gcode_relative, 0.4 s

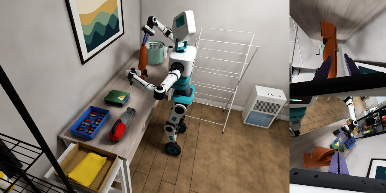R 429 -7 468, 6 73 -69, 58 53 62, 3. L 444 191 285, 27 -91 -31, 96 29 0, 50. Base. Camera -153 1513 1111, 28 -73 -62, -94 -35 0

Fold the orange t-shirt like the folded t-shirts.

T1 G91 G1 X-2.3 Y0.2 Z-1.0 A-1.9 B-9.5 C7.1 S1.2
T2 G91 G1 X4.5 Y-13.0 Z17.3
